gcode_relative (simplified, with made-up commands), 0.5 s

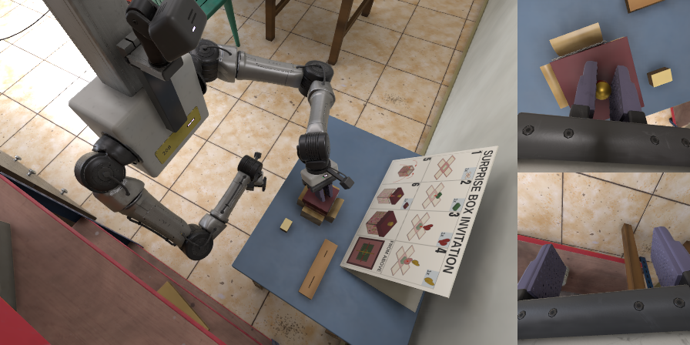R 279 91 600, -4 0 -100, 90 44 -3, 94. L 568 76 896, 43 -23 -87, -48 -88 0, 18. Base. Camera 591 -287 1687, -26 37 -89, 85 52 -4

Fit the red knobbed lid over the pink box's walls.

T2 G91 G1 X5.1 Y9.8 Z-3.7 A-0.1 B0.1 C0.8 S0.0
